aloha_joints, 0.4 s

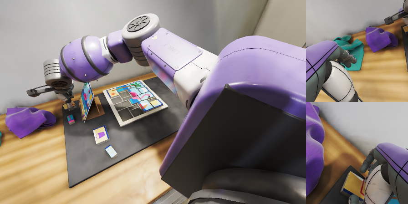R joints -46 141 59 76 65 -50 72, 696 -268 23, 2 -1 -100, 94 -33 2, 30, tips 16 16 107, 16 78 108, 6 43 74, -10 40 66. L joints 121 14 -64 113 57 -115 82, 484 -31 206, 0 0 -100, -100 0 0, 96, tips 15 12 123, 21 -106 124, 4 -106 125, -13 -107 122. Torso joints 315. Base. Head -61 40. Camera 158 -74 405, 38 -67 -64, -87 -49 0
[2.109, 0.252, -1.111, 1.971, 0.992, -2.008, 1.427, 1.00, 0.015, 0.012, 0.123, 0.021, -0.106, 0.124, 0.004, -0.106, 0.125, -0.013, -0.107, 0.122, -0.800, 2.469, 1.034, 1.324, 1.139, -0.873, 1.264, 0.31, 0.016, 0.016, 0.107, 0.016, 0.078, 0.108, 0.006, 0.043, 0.074, -0.010, 0.040, 0.066, 0.315, 0.000, 0.000, 0.000, -1.059, 0.698]

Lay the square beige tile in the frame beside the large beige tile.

[2.109, 0.252, -1.111, 1.971, 0.992, -2.008, 1.426, 1.00, 0.015, 0.012, 0.123, 0.021, -0.106, 0.124, 0.004, -0.106, 0.125, -0.013, -0.107, 0.122, -0.807, 2.471, 1.032, 1.320, 1.133, -0.868, 1.271, 0.32, 0.016, 0.016, 0.107, 0.015, 0.078, 0.108, 0.006, 0.043, 0.073, -0.010, 0.040, 0.065, 0.315, 0.000, 0.000, 0.000, -1.058, 0.698]
